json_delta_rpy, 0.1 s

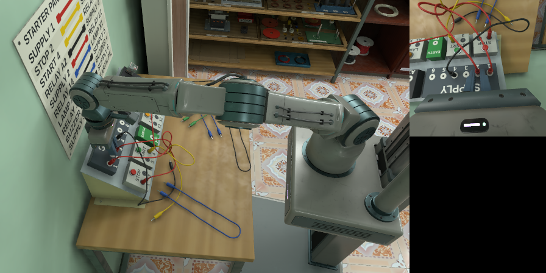R 693 163 963, -7 -2 -100, -14 99 -1, 10. Base. Camera 366 653 1692, 9 -63 -77, -98 -20 6

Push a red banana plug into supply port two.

{"arm": {"position": {"x": 1.0, "y": -3.0, "z": -0.9}, "grip": 0.00}}
